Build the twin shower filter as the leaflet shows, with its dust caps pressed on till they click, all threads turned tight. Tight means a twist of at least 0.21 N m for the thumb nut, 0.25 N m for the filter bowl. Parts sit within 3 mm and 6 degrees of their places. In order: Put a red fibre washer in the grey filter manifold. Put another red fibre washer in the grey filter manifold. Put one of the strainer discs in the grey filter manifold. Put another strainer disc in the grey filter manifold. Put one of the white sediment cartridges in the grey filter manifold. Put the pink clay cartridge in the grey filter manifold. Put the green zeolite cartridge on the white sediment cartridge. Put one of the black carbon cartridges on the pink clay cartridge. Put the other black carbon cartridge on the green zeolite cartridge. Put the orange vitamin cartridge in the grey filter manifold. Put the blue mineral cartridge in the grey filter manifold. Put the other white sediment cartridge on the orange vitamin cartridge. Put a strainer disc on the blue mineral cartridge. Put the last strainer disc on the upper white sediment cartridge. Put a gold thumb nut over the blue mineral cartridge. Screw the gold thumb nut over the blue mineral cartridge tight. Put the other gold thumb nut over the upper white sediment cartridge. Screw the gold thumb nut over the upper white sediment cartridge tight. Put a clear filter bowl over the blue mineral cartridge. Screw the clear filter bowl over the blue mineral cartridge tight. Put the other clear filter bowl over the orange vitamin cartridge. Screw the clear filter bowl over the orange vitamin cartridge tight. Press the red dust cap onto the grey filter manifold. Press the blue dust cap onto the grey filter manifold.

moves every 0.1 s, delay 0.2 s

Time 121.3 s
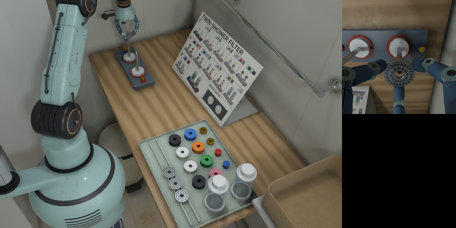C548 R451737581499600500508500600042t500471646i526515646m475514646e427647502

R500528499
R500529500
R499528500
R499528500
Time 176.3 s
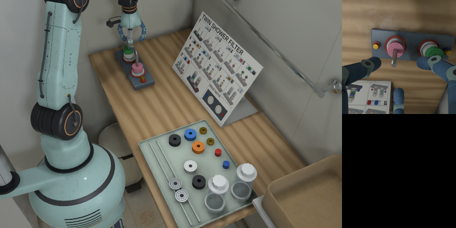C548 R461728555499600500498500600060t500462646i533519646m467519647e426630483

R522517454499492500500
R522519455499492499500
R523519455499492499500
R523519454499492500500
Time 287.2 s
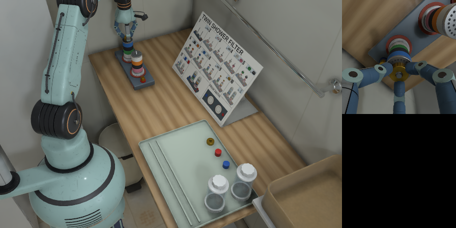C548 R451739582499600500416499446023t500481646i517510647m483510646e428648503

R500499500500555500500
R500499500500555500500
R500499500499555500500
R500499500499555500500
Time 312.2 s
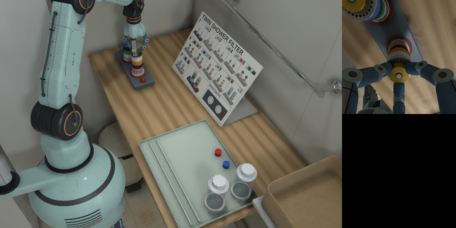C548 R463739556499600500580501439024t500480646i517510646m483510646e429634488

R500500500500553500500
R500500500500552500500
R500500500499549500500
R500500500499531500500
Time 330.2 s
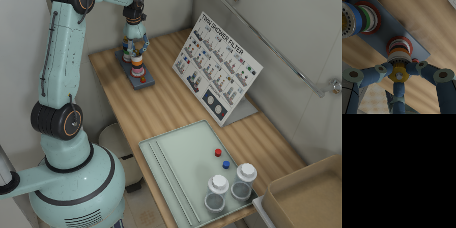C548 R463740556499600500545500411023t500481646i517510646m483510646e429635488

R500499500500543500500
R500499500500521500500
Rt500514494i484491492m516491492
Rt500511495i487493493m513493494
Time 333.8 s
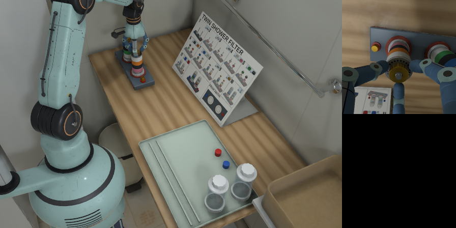C548 R463740556499600500486500599036t500474647i523513647m478513646e429635488

R500500500500451500500
R500500500500469500500
R500500500500489500500
hold
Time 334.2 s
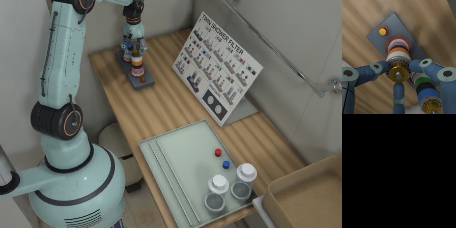C548 R463740556499600500420500560036t500474647i523513647m478513646e429635489

hold
Rt500505500i495497500m504498500
hold
Rt500505500m504498500
Rt500505500i495497500m504498500
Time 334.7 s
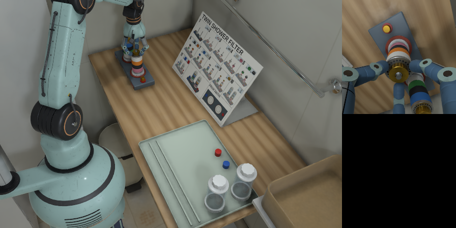C548 R463740556499600500415499552035t500475647i522513647m478513646e429635489

Rt500500499i495497500m504498500
Rt500504498i495497497m504497498
Rt500510495i487493493m512493494
Rt500517493i481489488m519489489
R500500500500503500500t500517492i480489488m520489488
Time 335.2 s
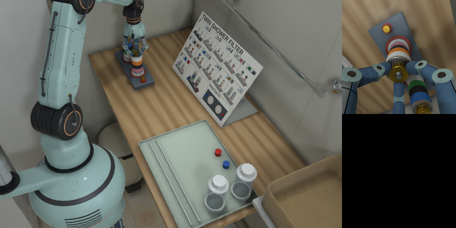C548 R463740556499600500415499553025t500479646i517510647m482510647e429635489

R500500500500519500500
R500499500500537500500m519489489
R500499500500545500500
R500499500500548500500t500515493
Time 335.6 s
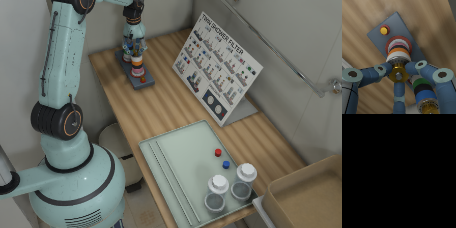C548 R463740556499600500427500568023t500480646i517509646m483510646e429635489

R500499500500547500500
R500499500500547500500
R500499500500548500500
R500499500500547500500
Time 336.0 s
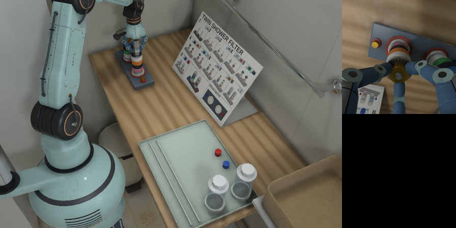C548 R463740556499600500498500600023t500480646i517509646m483510646e429635489

R500499500500547500500
R500499500500547500500
R500499500500547500500m517487489
R500499500500546500500
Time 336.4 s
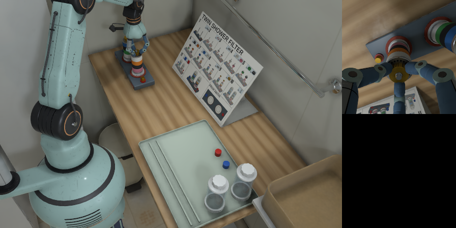C548 R463740556499600500556501583023t500480646i517509646m484511646e429635489

R500499500500539500500
R499499500500532500500
R499499500500529500500i479492489
R500499500500528500500
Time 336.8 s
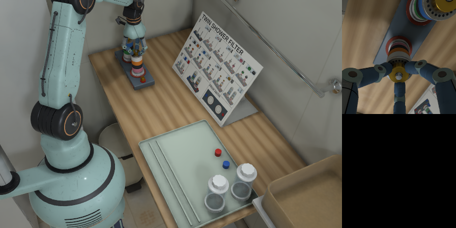C548 R463740556499600500594501534023t500480646i518508646m484511646e430635489

R500499500500528500500i478493488m515484489
R500499500500528500500
R500499500500528500500
R500499500500528500500i477495488m514482489
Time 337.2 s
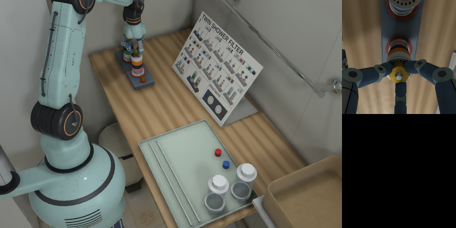C548 R463740556499600500600501493023t500480646i518507646m485512646e430635488

R500499500500529500500
R500499500500526500500i476497489m512480490
R500499500499517500500i476499489m512478489
Ri476502490m511476489
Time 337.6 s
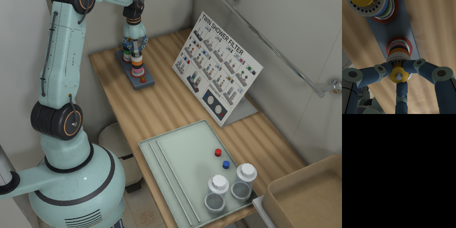C548 R463740557499600500588501453023t500480646i518504645m486514645e430635488

hold
Ri476504490m510474488
R499499499500501500500
R499499499500506500500t501516493i476506490
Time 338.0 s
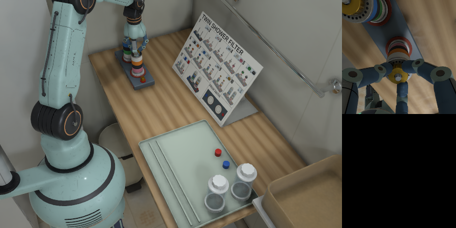C548 R463740557499600499583501445023t500480646i517503645m486515646e430635489

R498499499500511500500
R498499498500509500500
hold
hold
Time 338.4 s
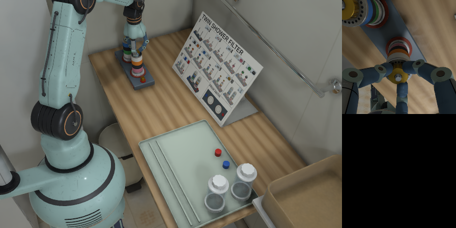C548 R463740557499600500578501437022t500481646i517505645m485515646e430635489

R499499499t501511495i482501493m511481491
Rt500504498i494500498m504494498
Rt500499500i501501500m499500500
Rt500497500i502502500m497501500
Rt500495500i503504500m494501500
Rt500485500i512511500m485504500
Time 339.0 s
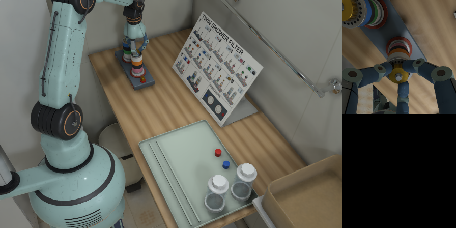C548 R463740557499600500577501436027t500479646i520505646m485517646e430635489

Rt500487500i514513500m485503500
Rt500491500i510511500m490501500
Ri503505500m496499500
hold
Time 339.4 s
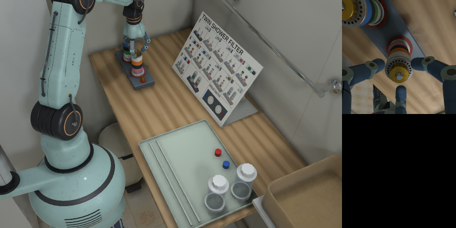C548 R463740557499600500577501436054t500465646i531516646m471519646e430635489

R500499500
R500493499
R501485497
R505480487500498500500
R509477475500496500500
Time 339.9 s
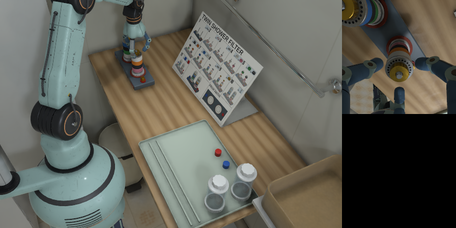C548 R463738556499600500577501436054t500465646i531518646m470518646e429634488

R513476464500491500500
R516476457500487500500
R518478454499484500500
R518481454499483500500
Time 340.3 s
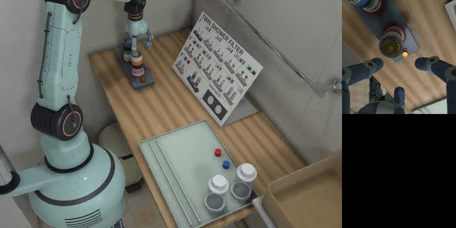C548 R467729547499600500581501442054t500465646i531518646m470518646e428628479

R519484454499482500500
R519486455499481499500
R520488457499481499500
R520491458499481500500
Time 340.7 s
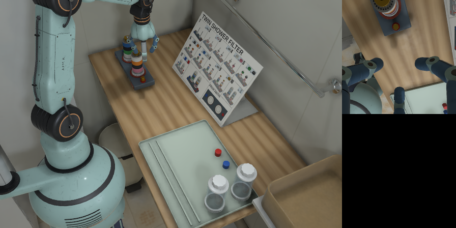C548 R475720527499600500593501464054t500465646i531518646m470518646e425622466

R519494459499482500500
R519495461499482500500
R519497462499482500500
R519499463499482499500
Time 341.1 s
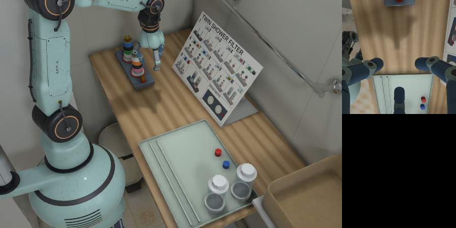C548 R484716508499600500600501491054t500465646i531518646m470518646e422619458

R518501464499482499500
R518501464499481500500
R518502464499481500500
R519503465499482500500
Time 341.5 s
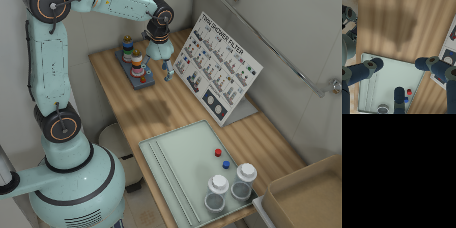C548 R492715492500600500598500519054t500465646i531518646m470518646e422618454

R518504465499482499500
R518505465499482499500
R518505465499482500500
R518505464500482500500
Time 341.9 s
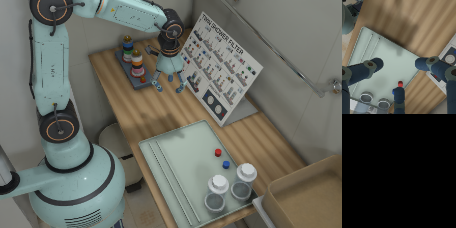C548 R502717475500600500588500548054t500465646i531518646m470518646e426618451

R518506464500482500500
R518506463499481499500
R518506462499481499500
R518506462499482500500
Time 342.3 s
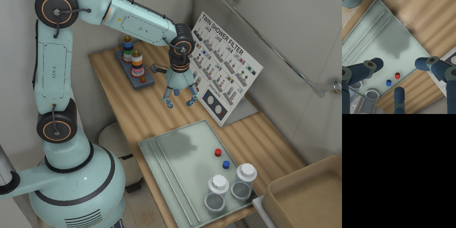C548 R509719461500600501574500568054t500465646i531518646m470518646e431618450

R518507462499482500500
R519507460499482500500
R519507458499482500500
R520507456500481499500
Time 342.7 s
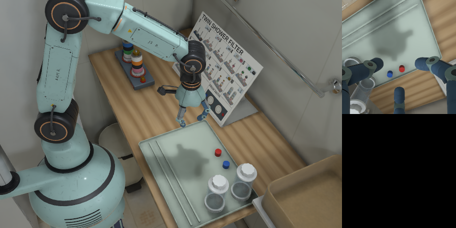C548 R517722444500600500552500586054t500465646i531518646m470518646e439620446

R520508455500481499500
R521508453499482500500
R521508452499483500500
R520508452499484500500
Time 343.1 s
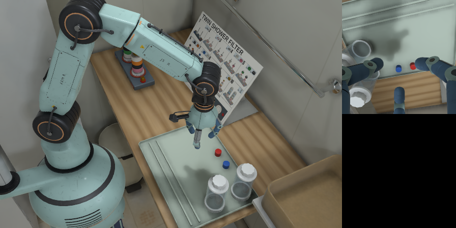C548 R526725425500600501526499597054t500465646i531518646m470518646e449623439

R519508455499487499500
R516507462499491499500
R511506473
R507504483
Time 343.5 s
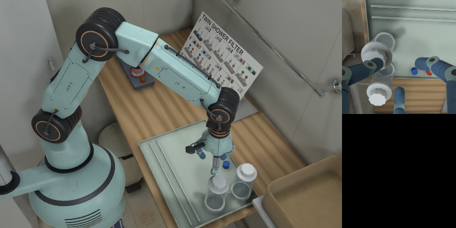C548 R535728405500600501503499600054t500465646i531518646m470518646e460628429

R503502492
hold
hold
hold
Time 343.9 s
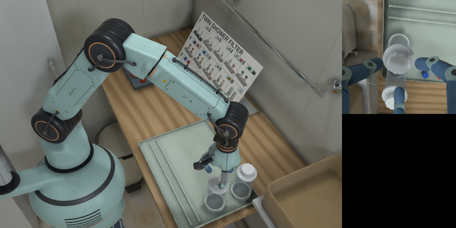C548 R539730396500600500499500600054t500465646i531518646m470518646e465631425

R500506500
R500512500
R500515500
R500515500
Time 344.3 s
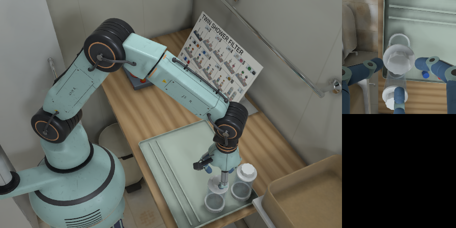C548 R539731396500600500499500600054t500465646i531518646m470518646e465632425

R500514500
R500511500
R500507500
hold
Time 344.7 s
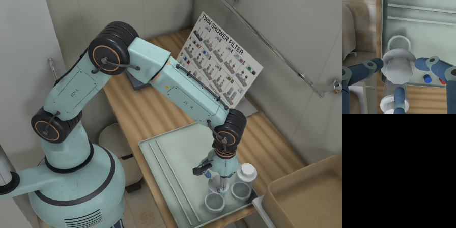C548 R539738396500600500499500600054t500465646i531518646m470518646e468634424

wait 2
Rt500504500i497498500m503497500
hold
Rt500504500i497498500
Rt500504500i497498500m503498500
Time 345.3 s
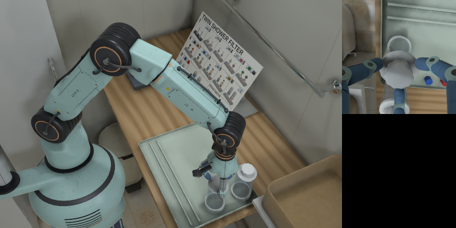C548 R539739396500600500499500600053t500466646i530517646m470518646e468634424

Rt500504501i497498501m503498501
Rt500504501i497498501m503498501
Rt500505500i496498500m504498500
Rt500506500i495498500m505498500
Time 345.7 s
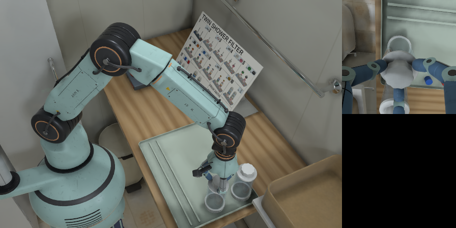C548 R539739396500600500499500600043t500472647i526515646m474515646e468634424

Rt500501500i495498500m502499500
Rt500504498i496498498m504497498
Rt500509496i489493495m512492495
Rt500516493i483490491m519489491
Rt500516493i481489491m520489490
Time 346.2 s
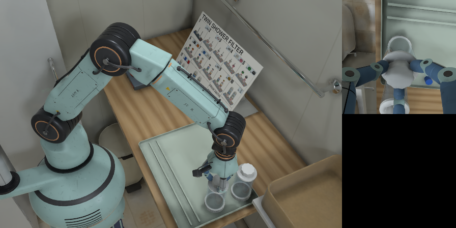C548 R538739396500600500499500600037t500474647i523514647m476514647e468634424

hold
hold
R500493501
R499488503
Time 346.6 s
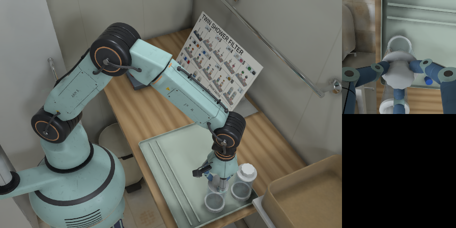C548 R539740396500600500499500600035t500476646i523513646m477513646e468634424

R494488512500499500500
R488490524500498500500
R482490537500494500500
R479488546500490500500
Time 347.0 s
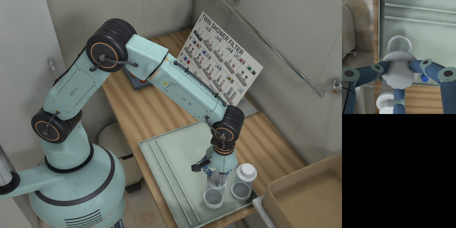C548 R537735400500600500498500600035t500476646i523513646m477513646e465632425

R477488549500487501500
R477488549501486501500
R477488548501485501500
R477487549501483500500
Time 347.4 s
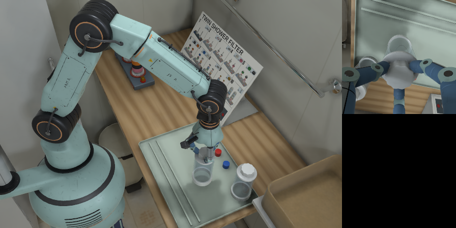C548 R526730422500600500480500598035t500476646i523513646m477513646e452624438

R478486549500482500500
R478485549500482501500
R479486548501482501500
R480486546501481501500
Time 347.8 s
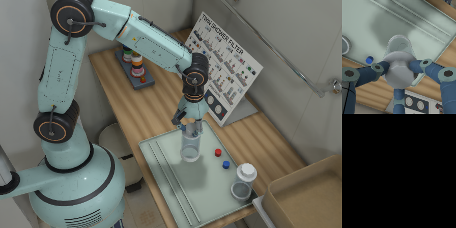C548 R517725441501600499458501591035t500476646i523513646m477513646e442620444

R480485545501481500500
R481485544501481500500
R481485543501481501500
R482485543501481501500m519488490
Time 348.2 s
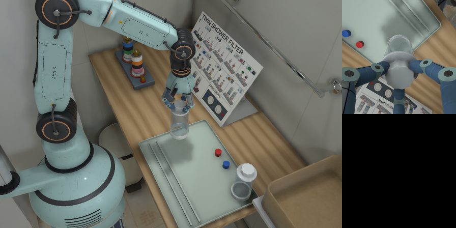C548 R508719461501600500435501576035t500476646i523513646m477513646e431618449

R482484542501482501500
R483484541501482500500
R482484541500481500500
R483484541500481500500
